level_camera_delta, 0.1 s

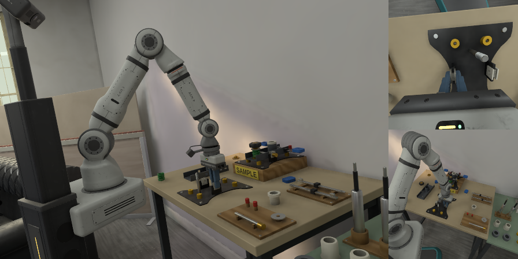R 31 377 1134, 0 100 0, -48 0 87, 12. Base. Camera 417, -2 13 99, 99 14 0

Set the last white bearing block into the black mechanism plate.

R501500499500500500515
